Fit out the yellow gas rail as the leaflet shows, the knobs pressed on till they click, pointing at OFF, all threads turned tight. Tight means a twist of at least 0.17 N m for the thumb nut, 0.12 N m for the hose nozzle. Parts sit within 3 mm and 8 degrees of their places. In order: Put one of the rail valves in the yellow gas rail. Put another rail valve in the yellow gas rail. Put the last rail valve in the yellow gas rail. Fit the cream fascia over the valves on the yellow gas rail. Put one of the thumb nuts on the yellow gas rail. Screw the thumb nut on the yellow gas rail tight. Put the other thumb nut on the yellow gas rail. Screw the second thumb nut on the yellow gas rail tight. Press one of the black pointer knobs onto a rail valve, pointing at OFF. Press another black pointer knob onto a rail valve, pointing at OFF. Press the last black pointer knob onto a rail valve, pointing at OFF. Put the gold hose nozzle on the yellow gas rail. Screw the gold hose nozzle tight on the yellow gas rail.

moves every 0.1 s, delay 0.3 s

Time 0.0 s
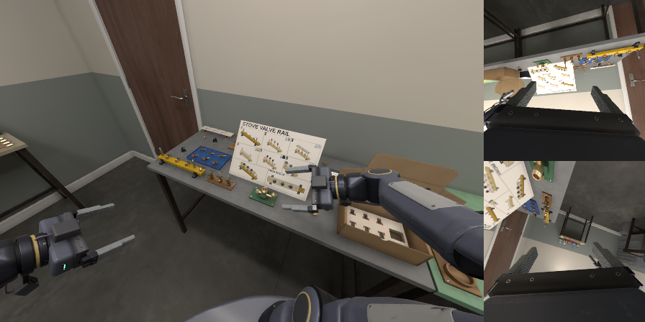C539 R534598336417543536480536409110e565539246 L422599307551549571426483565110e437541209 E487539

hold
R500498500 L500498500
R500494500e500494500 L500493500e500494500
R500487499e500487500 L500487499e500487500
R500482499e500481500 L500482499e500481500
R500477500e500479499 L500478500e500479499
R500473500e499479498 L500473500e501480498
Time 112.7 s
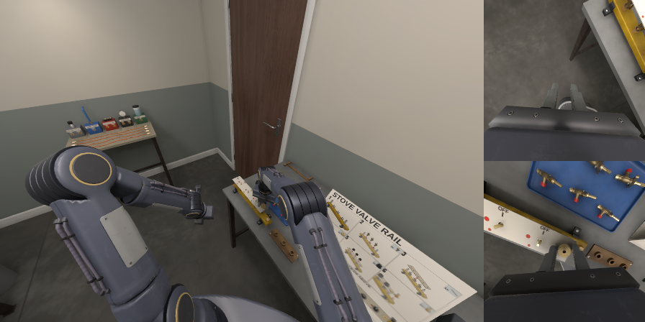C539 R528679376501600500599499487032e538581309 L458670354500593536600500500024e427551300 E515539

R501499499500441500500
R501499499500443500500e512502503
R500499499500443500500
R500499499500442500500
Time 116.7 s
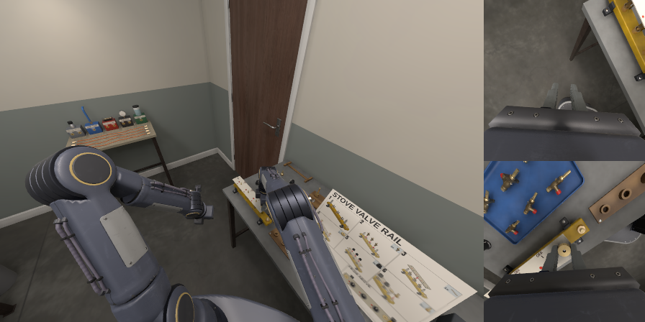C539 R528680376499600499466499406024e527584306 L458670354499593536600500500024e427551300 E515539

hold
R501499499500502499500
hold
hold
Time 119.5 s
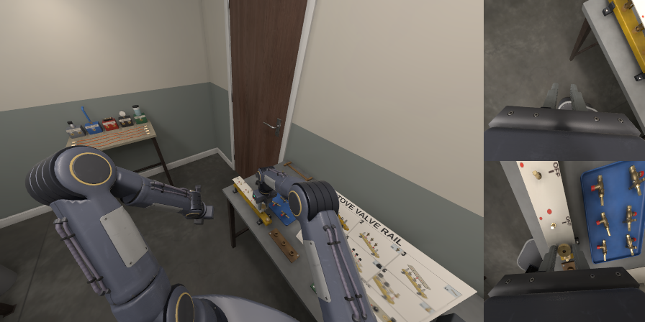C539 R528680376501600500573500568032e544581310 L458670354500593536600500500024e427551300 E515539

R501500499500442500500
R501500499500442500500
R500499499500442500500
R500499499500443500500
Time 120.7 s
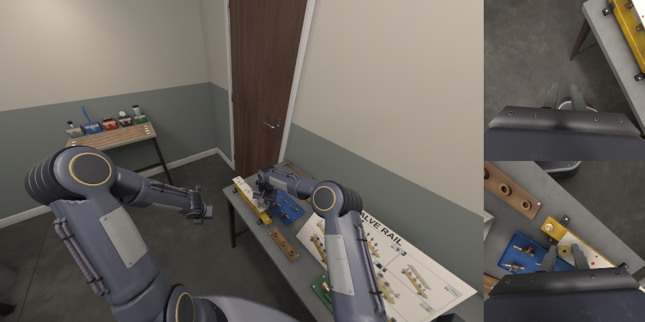C539 R528680376500600500403500523024e560586313 L458670354499593536600500500024e427551300 E515539

R501499499501504500493
R501499499500524500504
R501499499500545500500
R501499499500554500500
R501499499500555500500
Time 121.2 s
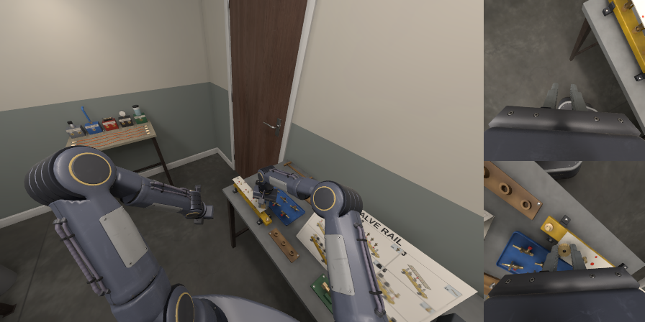C539 R528680376500600500404500530023e559585313 L457670354499593536600500500024e427551300 E515539

R501499499500557499500
R501499499500557499500e482495497
R501499499500556500500
R501499499500556500500
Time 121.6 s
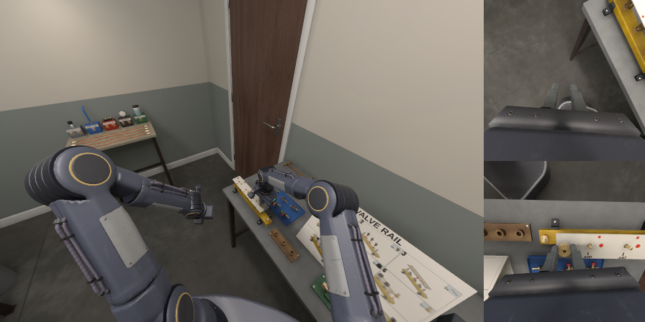C539 R528680376500600500465500594023e554583312 L457670354499593536600500500024e427551300 E515539

R501499499500556500500
R501499499500556500500
R501499499500557499500
R501499499500556500500
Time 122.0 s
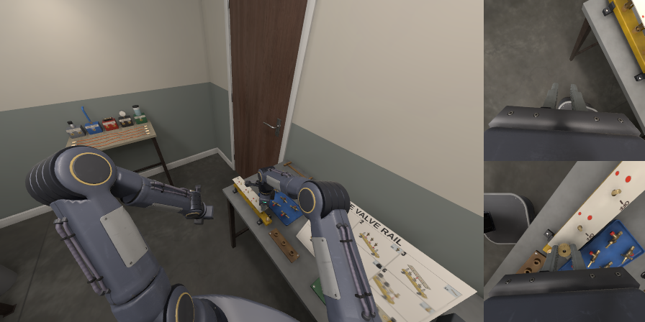C539 R528680376500600500536500593023e548581311 L458670354499593536600500500024e427552300 E515539

R501499500500555500500
R501499500500555500500
R501499500500557500500
R501499500500557500500
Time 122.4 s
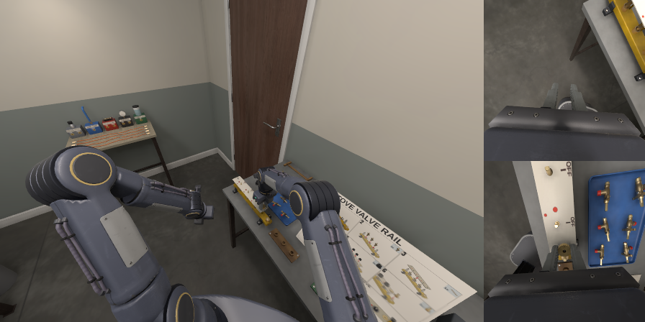C539 R528680375500600500597500524023e542581310 L458670354499593536600500500024e427552300 E515539

R501499500500555499500e482504497
R501499500500555499500
R501499500500555499500
R501499500500555499500
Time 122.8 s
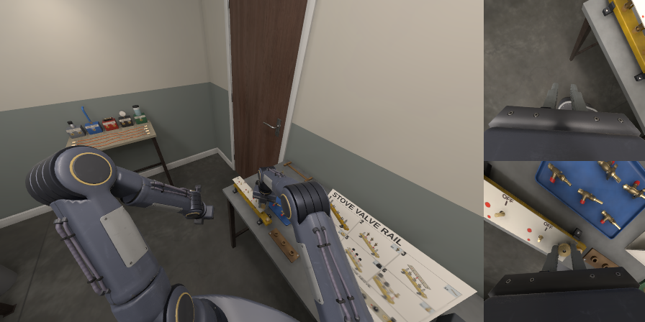C539 R528680375500600499588500452023e535582308 L458670355499593536600500500024e427552300 E515539

R501499499500557500500
R501499499501553500500
R501499499501533500500
R500499499500512500500
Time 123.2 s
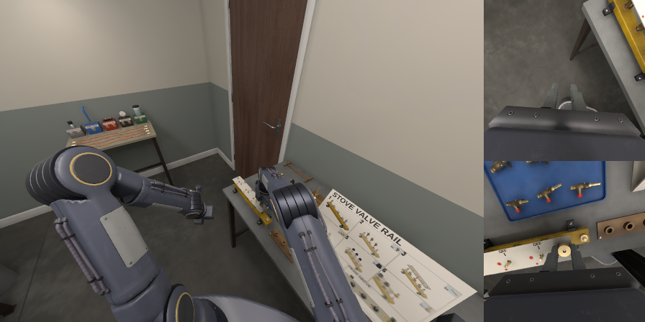C539 R528680376499600499523499403024e529583307 L458670355499593536600500500024e427552300 E515539

hold
hold
R501499499500500500490
hold
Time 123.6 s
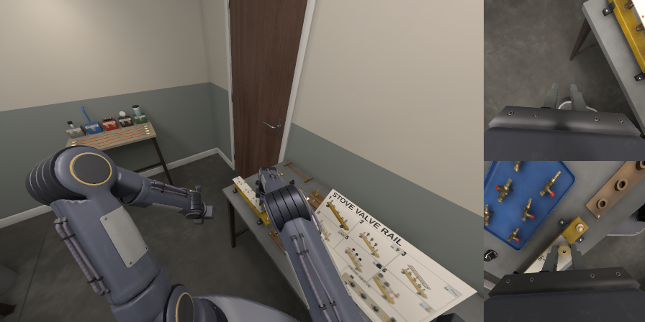C539 R528680376499600500483500401024e527583307 L458670354499593536600500500024e427551300 E515539

R501499499500501500500
R501499499500506500500
R501499499500511500500
R500499499500514500500
R500499499500514500500
R500499499500509500500
